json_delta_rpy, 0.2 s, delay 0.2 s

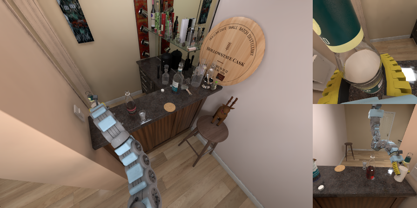R 899 100 1192, 83 17 -53, 20 -98 0, 58. Base. Head -29 49. Camera 288 -38 1758, 58 -32 -75, -48 -88 0

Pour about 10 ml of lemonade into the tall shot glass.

{"arm": {"position": {"x": 2.1, "y": -6.4, "z": 7.7}, "rotation": {"roll": -0.1, "pitch": 0.2, "yaw": 0.3}, "grip": 0.52}}
